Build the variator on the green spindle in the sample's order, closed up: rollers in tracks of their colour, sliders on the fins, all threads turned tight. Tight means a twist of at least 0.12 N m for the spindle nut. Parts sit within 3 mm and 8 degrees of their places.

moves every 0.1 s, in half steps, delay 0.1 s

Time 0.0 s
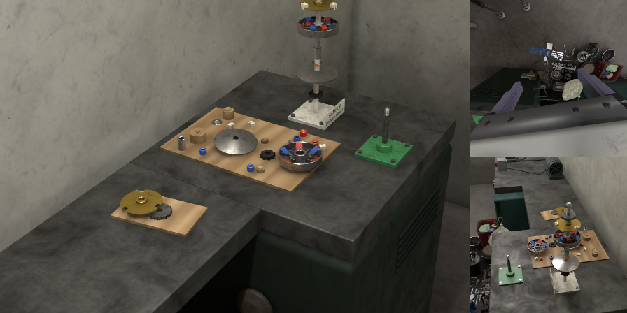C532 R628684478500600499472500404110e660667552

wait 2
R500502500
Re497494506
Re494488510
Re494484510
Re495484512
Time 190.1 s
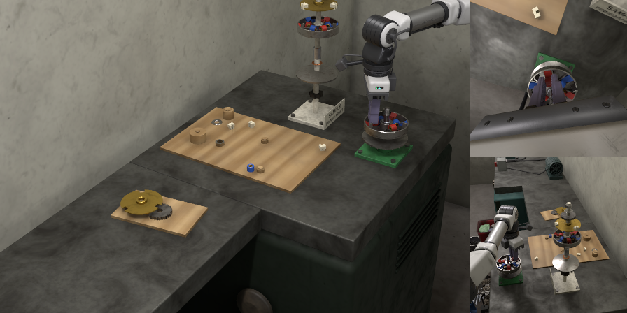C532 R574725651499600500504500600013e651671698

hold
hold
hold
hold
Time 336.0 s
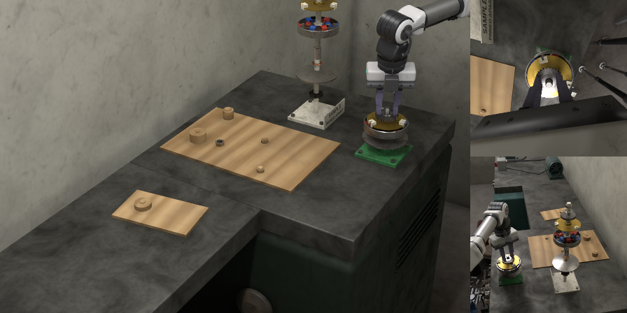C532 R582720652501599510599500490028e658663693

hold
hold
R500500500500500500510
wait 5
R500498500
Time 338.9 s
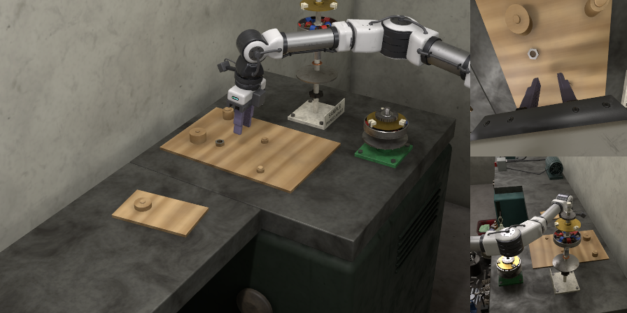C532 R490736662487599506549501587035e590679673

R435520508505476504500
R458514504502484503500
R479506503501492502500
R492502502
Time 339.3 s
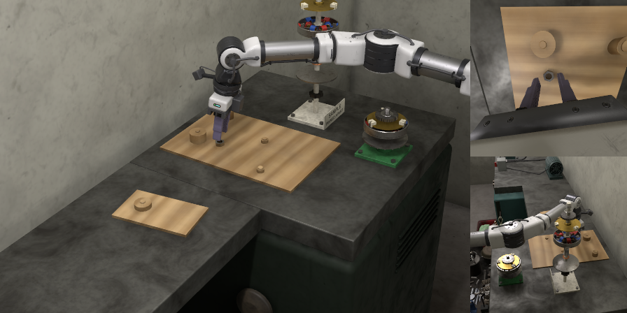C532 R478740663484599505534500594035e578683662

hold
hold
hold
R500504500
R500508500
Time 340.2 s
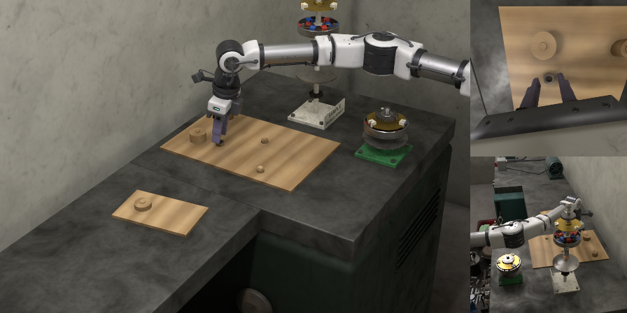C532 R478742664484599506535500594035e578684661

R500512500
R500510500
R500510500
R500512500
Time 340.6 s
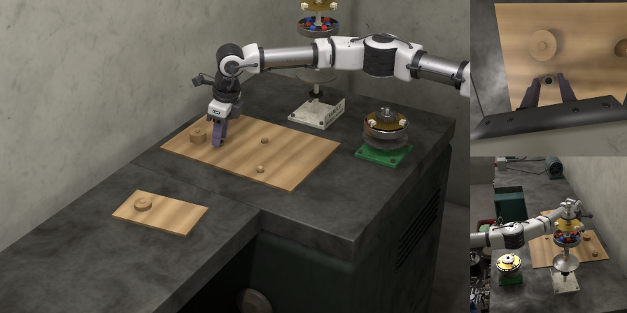C532 R478745664484599506535500594035e578685661

R500512500
R500512500501500502500
R500500500500500500500
hold
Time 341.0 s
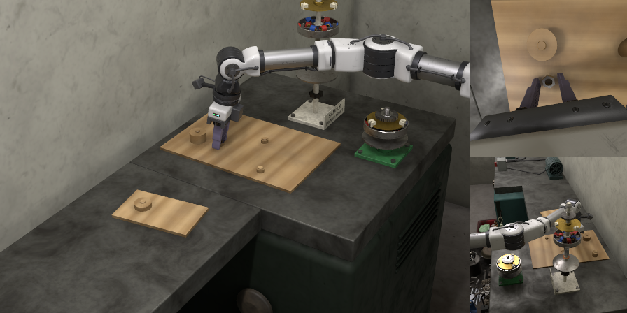C532 R478746664483598506535500594035e578686661

hold
hold
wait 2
R500500500501500502500
R500500500501500502496
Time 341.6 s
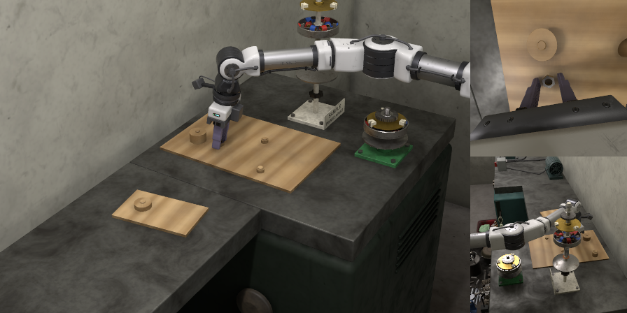C532 R478746664484599506535500594035e578686661

hold
hold
hold
hold
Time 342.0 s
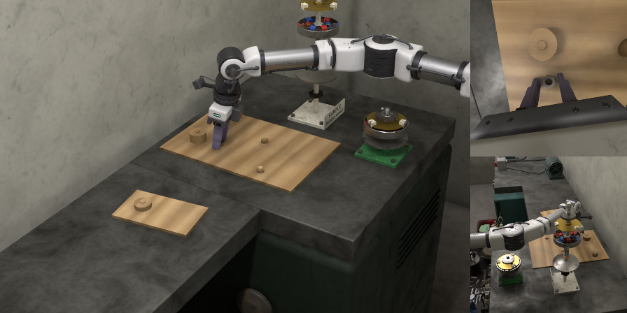C532 R478746663483598506535500594034e578686661

R500500500500500500496
hold
R500500500500500500496
hold
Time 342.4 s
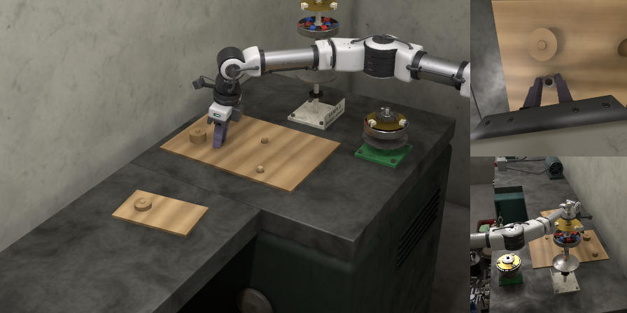C532 R478746664483598506535500594027e578686661

R500500500500500500496
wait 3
R500500500500500500496
hold
hold
R513478499501488497500
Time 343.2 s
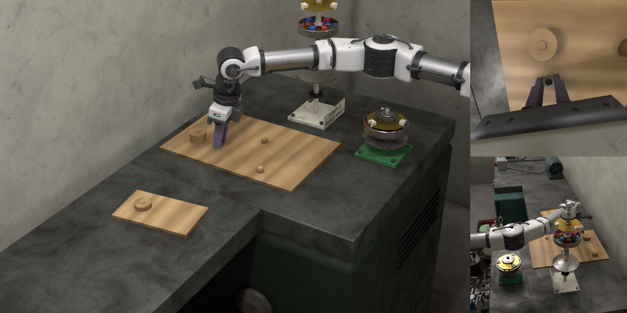C532 R478746664483598506535500594022e578686661

R528458497504472495500
R546458496508454493500
R559472490508440490500
R567478491506434487500
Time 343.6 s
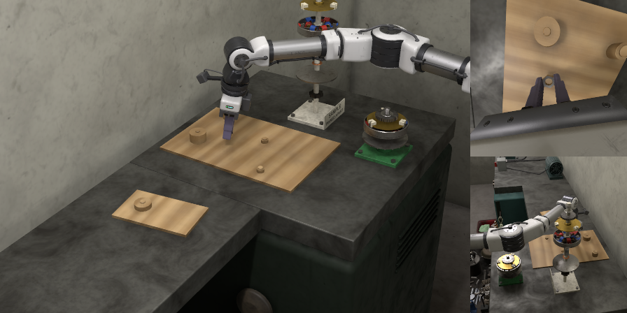C532 R485739663485599507509495599022e583682667

R567480491506434487500
R567480491505432488500
R567482491505432488500
R568482493503432489500
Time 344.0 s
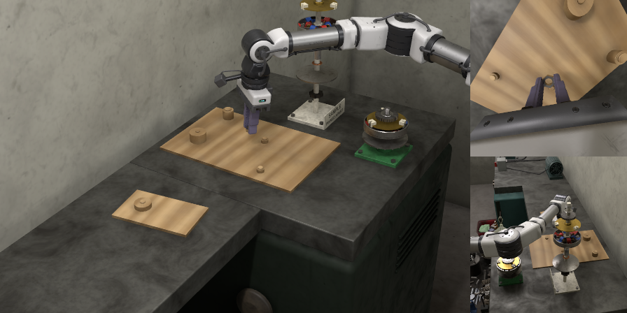C532 R498735661490599505465492593022e592678676

R568482493503432489500
R568482493503432489500
R567482491501432490500
R567482491500432488500
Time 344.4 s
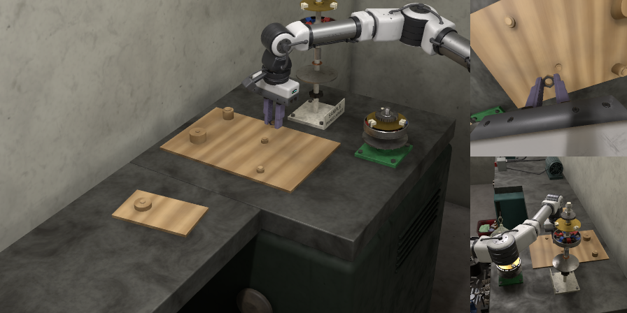C532 R514731659496600504419494559022e602675682

R567480491500432488500
R567480491498432489500
R567482491498434489500
R568482493497434490500
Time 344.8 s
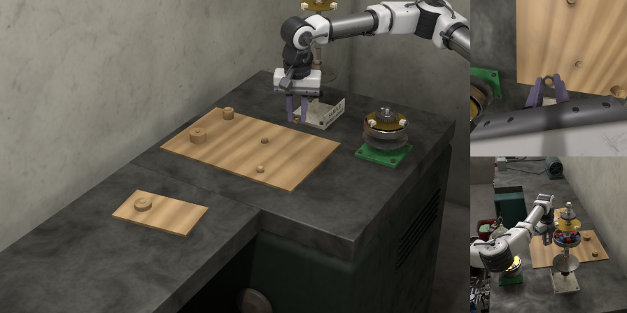C532 R529726657501600503401501511022e612673687

R565480492497432490500
R565482492495432491500
R567482491494432490500e544480511
R568482493494432490500e545474509
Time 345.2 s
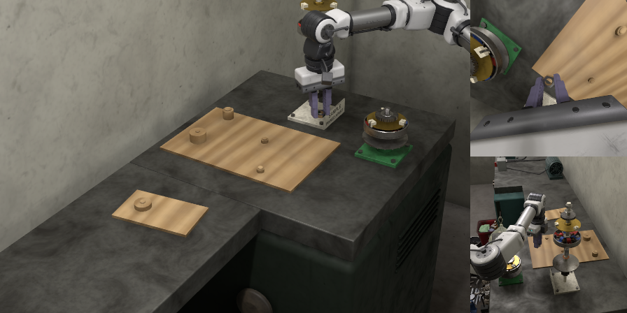C532 R544722655506600502408506461022e621672691

R566480494494432490500e545468506
R565482492492434491500e547468505
R567482491490434492500e545484506
R567482491490432492500e547484505
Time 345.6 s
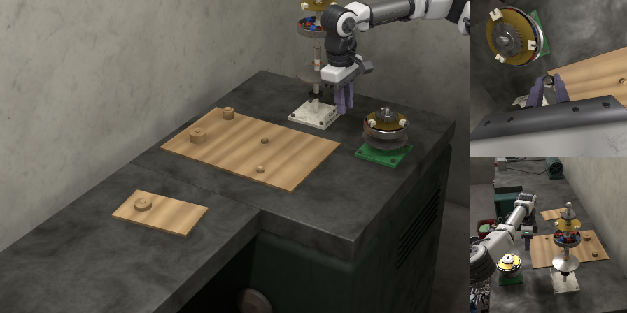C532 R558718653511599501439508421022e631666692

R565482492490434492500e547476500
R560482492490440492500e540488502
R553484495489446493500
R537490496491462493500
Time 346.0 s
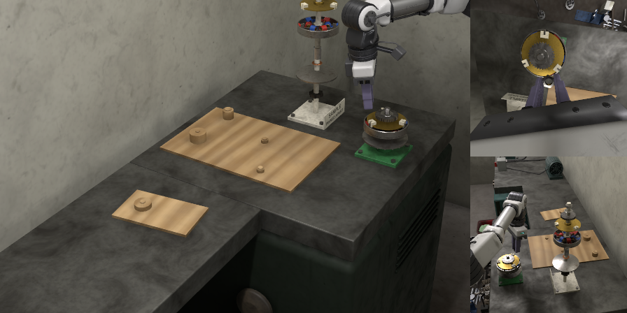C532 R570715652515599501478504403022e641663693

R521494497495478496500
R511496498499488498500
hold
hold
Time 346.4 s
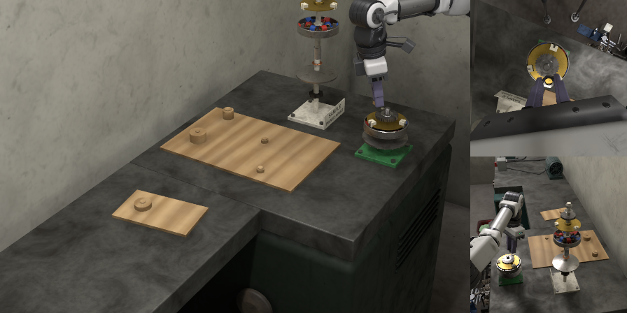C532 R576713651518598500499500400022e645665694

hold
R502502499
R507502500e510488497
R510502501e516480495
R512502500e514484496
R511502498e514486496
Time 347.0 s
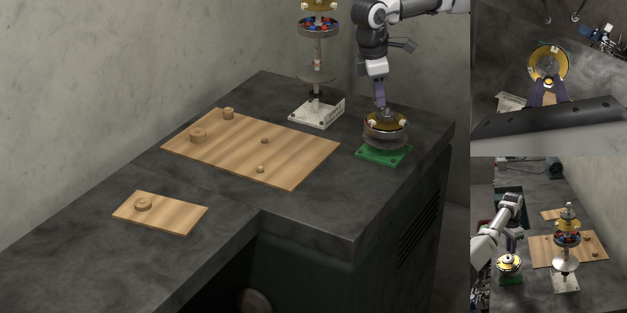C532 R577713651518598500499500400022e647663694

R511502498e514486496
R512502500e512492497
R512504500e512498500
R510506501
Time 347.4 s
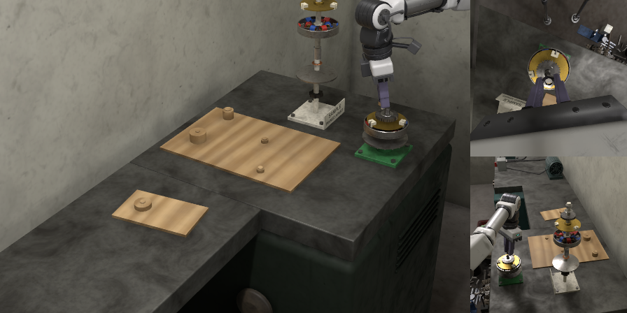C532 R580714651518598500499500400022e649660693

R510506501
R507506500
R502504499
R500504500
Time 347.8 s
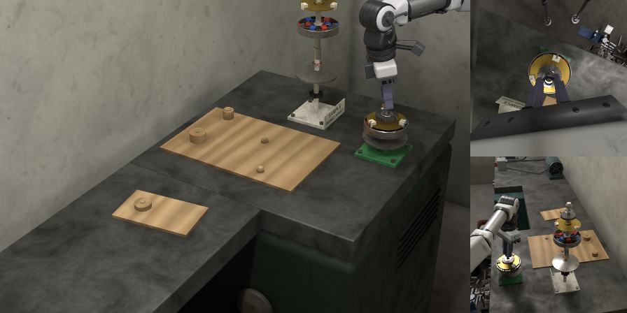C532 R582715651518598500499500400022e652661693

R500506500
R500506500
R500506500
R500506500
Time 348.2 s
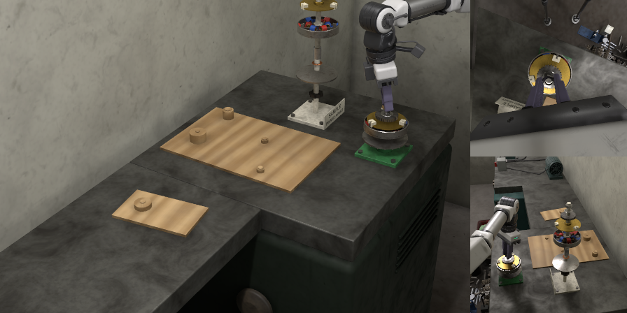C532 R582716651518598500499500400022e651661693

R500508500
R500506500
R500504500
R500506500
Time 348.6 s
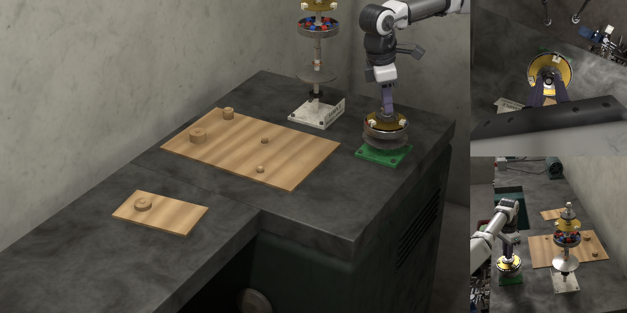C532 R582717651518598500499500400022e651662693

R500506500
hold
hold
R497504499500500500513
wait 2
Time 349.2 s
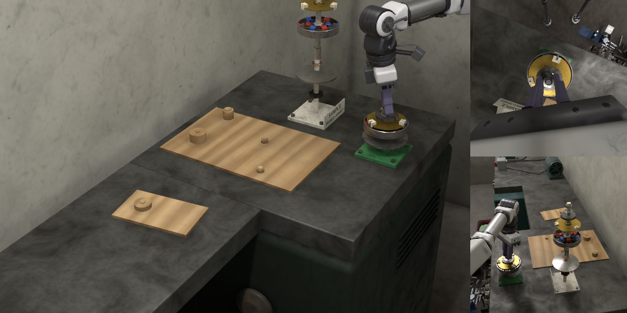C532 R582718651518598500499500400022e651662694

hold
R500498500499500503500
R500498500500500507500
R500500500501500513500
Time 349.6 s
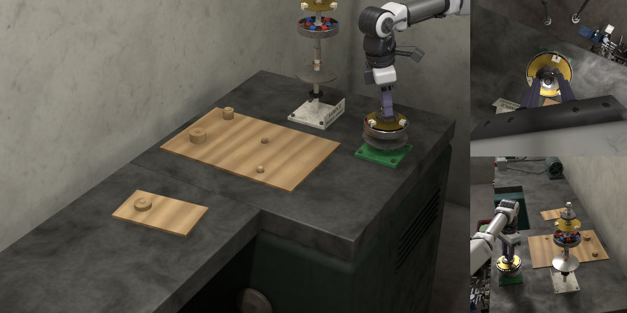C532 R582719651517599500499500400035e651663694

R498500501500500519500
R498500501500500519500
R498502501499500514500
R498502501500500512500
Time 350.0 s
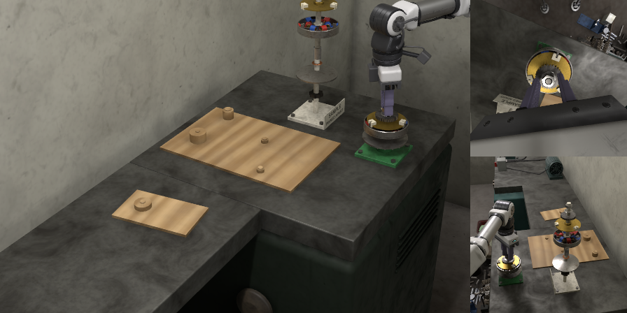C532 R582718651505600500499500400035e658665694

hold
hold
R500500500500500500496
hold
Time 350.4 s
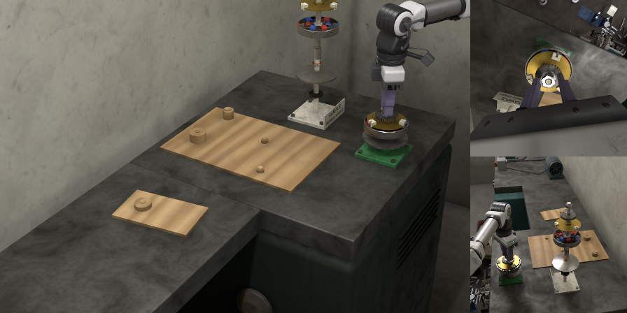C532 R581719651500600500499500400035e661667694

hold
R500500500500500500496
hold
R500500500500500500496
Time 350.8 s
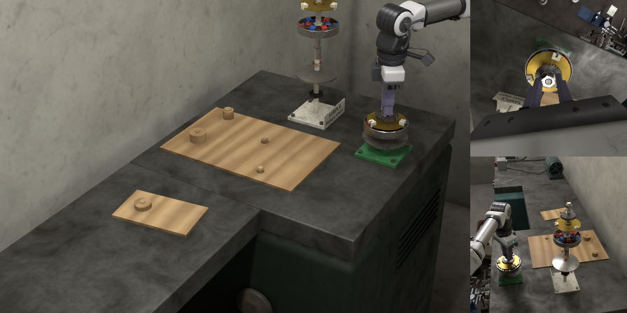C532 R581719651500600500499500400028e661667694

hold
R500500500500500500496
hold
R501500502500500500496
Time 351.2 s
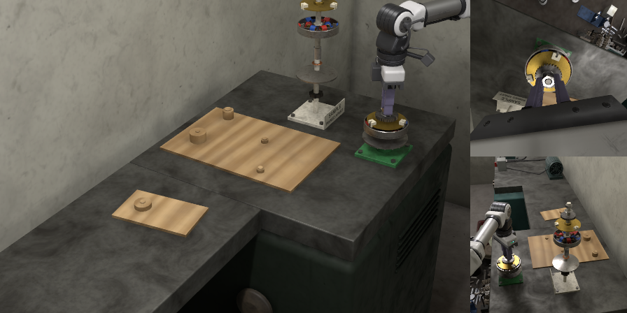C532 R581719651500600500499500400022e661667694

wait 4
R500502500
R498504501500508500500
R498504501500544500500e503478494
R498504501500584500500
R498504501500604500500
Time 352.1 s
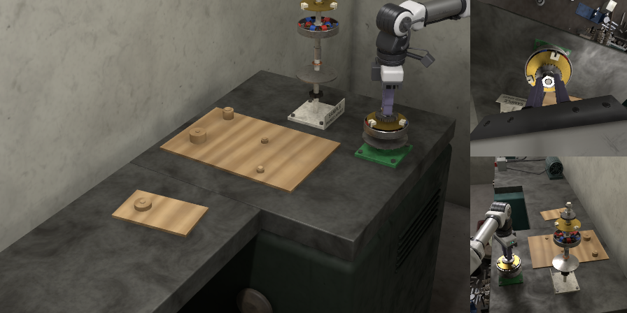C532 R581719651500600500485500401022e661665694

R499504498500608500500
R499504498501608502500e503482494
R497504499501606502500
R497504499501606502500e500496500
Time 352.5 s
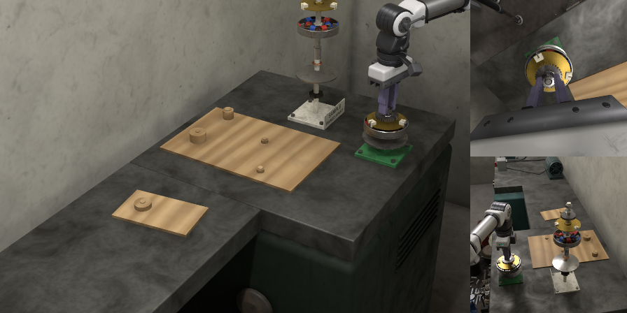C532 R582719651500600500420500440022e662658691

R497504499499608503500e497502499
R496504498499608503500e499508503
R496504498499608503500e498504501
R496502498499608503500e499506503
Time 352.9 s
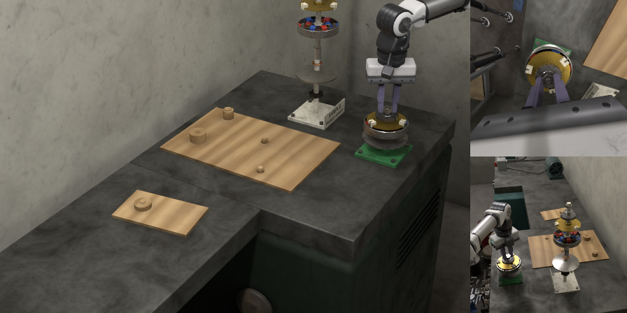C532 R582719651500600500401500516022e663657691

R496502498499608503500e498502501
R495502499499606503500e498494497
R495502499502606503500e498502501
R495502499502608503500e500500500
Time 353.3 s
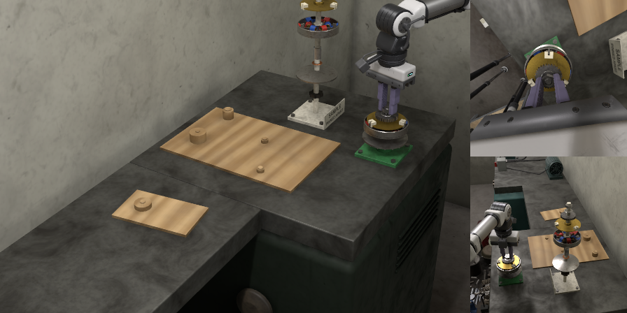C532 R582719651501600500442501581022e662657691

R495502499502608503500e499504503
R495502499502608503500e498500501
R494502501502608503500e499506503
R494502501501608502500
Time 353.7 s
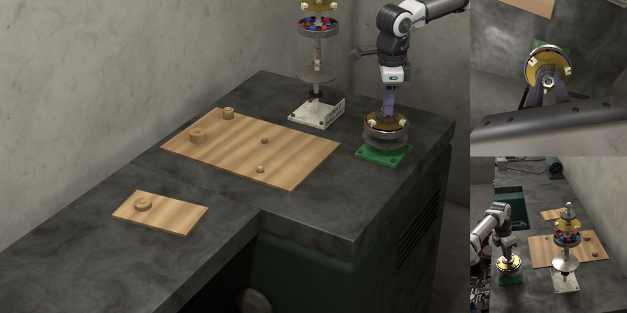C532 R582719651501600500518500598022e662657691

R494502501501608502500e498500501
R494502501502608503500e500500500
R494502501502608503500e499506503
R495502503502608503500e500500500
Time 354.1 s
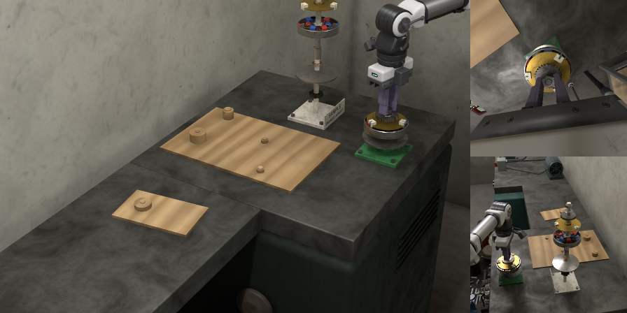C532 R582719651501600500583499555022e662657691

R497502502501606502500e500498500
R497502502501606502500e499496498
R497502502501600502500
R497502502501564502500
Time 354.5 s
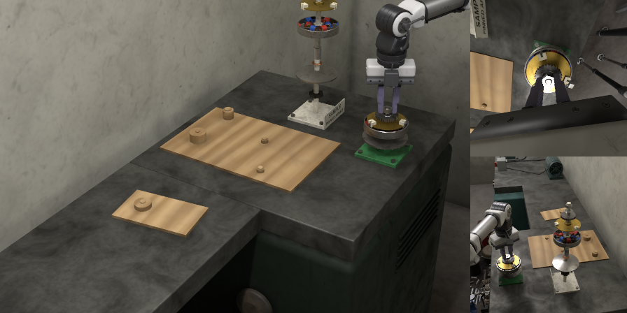C532 R582719651501600499598499480022e662657691

R497502502503524501500
hold
hold
R500500500500500500500
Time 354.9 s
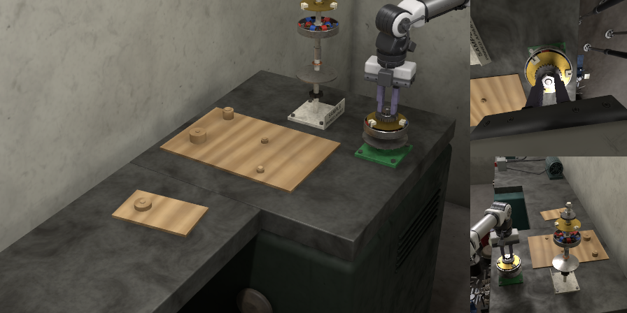C532 R582719651501600500588499453022e662654690

hold
hold
hold
R500500500500500500511
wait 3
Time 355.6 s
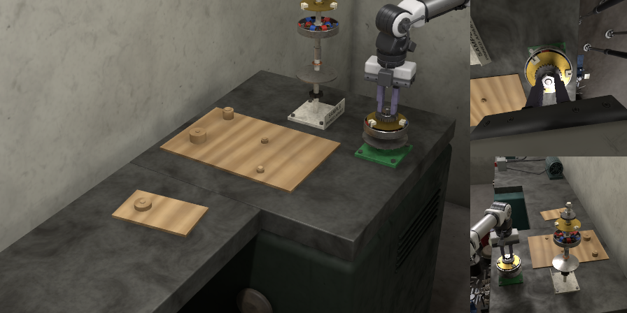C532 R582719651501600500588499453022e663653690

hold
hold
R498500501500498500500
R498500501500464500500
R498502501500422500500
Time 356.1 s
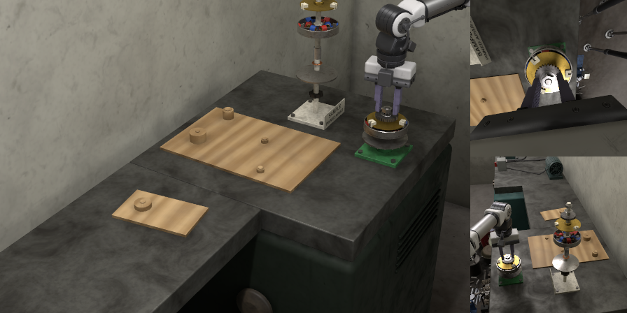C532 R581719651501600500589499454033e663654690

R498502501500400500500
R500500500500394500500
R500500500500392500500e492546514
R500500500500394500500
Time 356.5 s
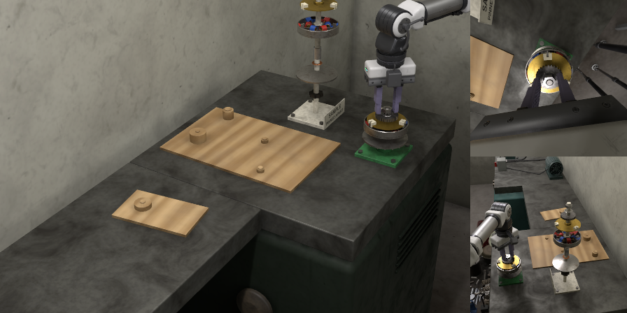C532 R581719651500600500598500519033e661662693

R500500500500394500500
R500500500502392499500
R500500500501392497500
R500500500501394497500e498510504
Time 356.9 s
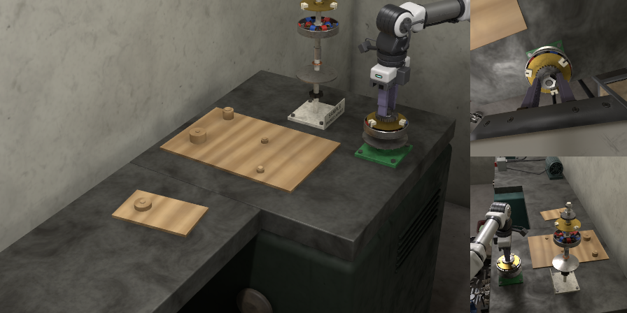C532 R581719651500600500554500584033e660671695

R498500501500394500500
R500500500500394500500e500504500
R500500500499394498500e504494500
R501500502499392498500
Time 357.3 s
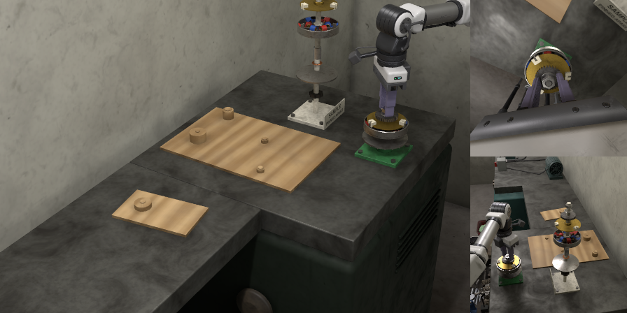C532 R581719651500600500477500597033e659673696

R500500500500392500500e502500499
R500500500500394500500e503492498
R500500500502394499500
R500500500499392498500e500498500
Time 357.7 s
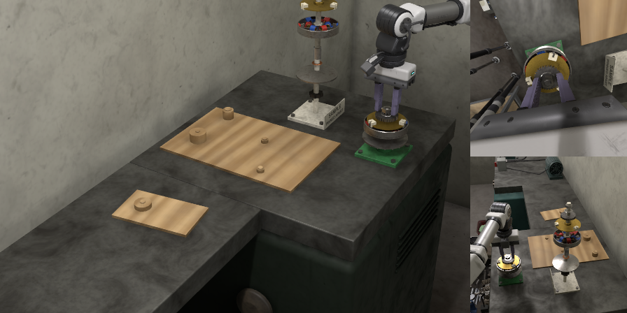C532 R581719651500600500414500551033e659673695

R500502500499392498500
R500500500500394500500e500502500
R499500498500394500500e502494499
R500500500502394499500e500498500
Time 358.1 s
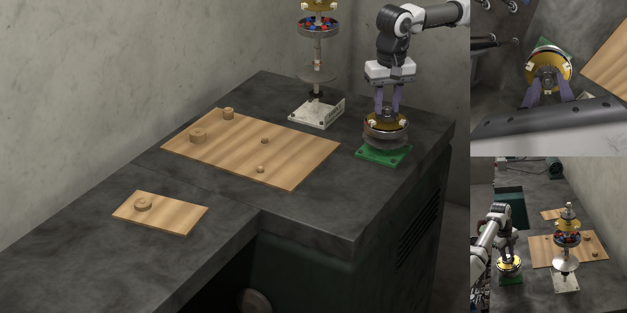C532 R581719651499600500404499473033e659674696

R500500500501392497500e503492501
R500500500499392498500e500498500
R500500500499394498500e498504501
R500500500500396500500e502496499
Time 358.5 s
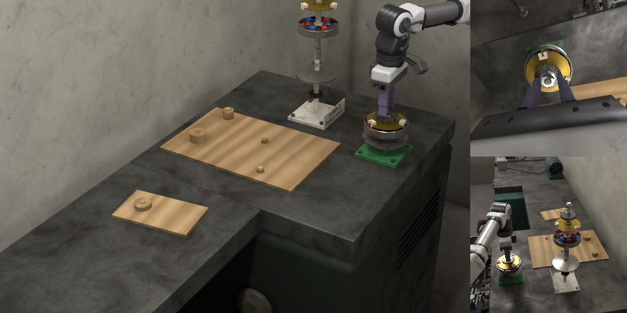C532 R581719651500600500453500412033e659673695

R500500500500428500500
hold
R500502500
R500502500500500500497
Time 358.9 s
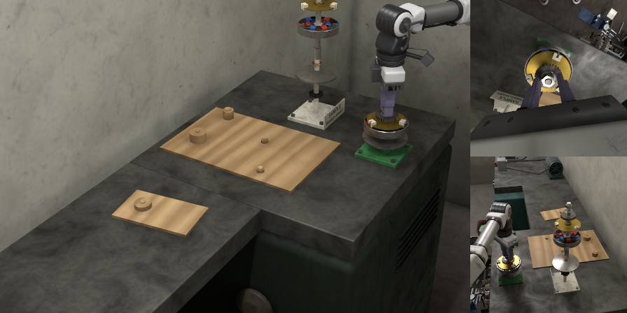C532 R581719651500600499503499400033e659673696

hold
hold
hold
R500500500500500500497
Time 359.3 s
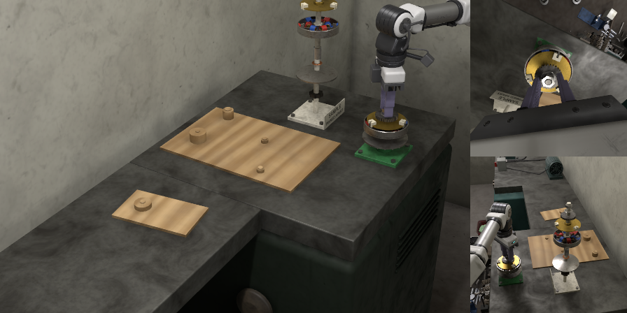C532 R581719651500600499503499400030e659673696

hold
R500500500500500500497
hold
R500500500500500500497
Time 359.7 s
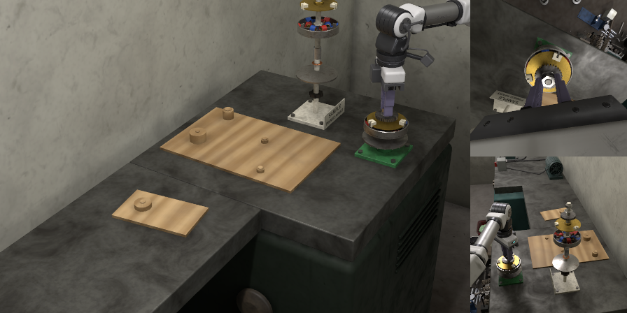C532 R581719651500600499503499400024e659673696

hold
R500500500500500500497
hold
hold
R500500500500500500497
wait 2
R500500500500544500500
R500500500500588500500
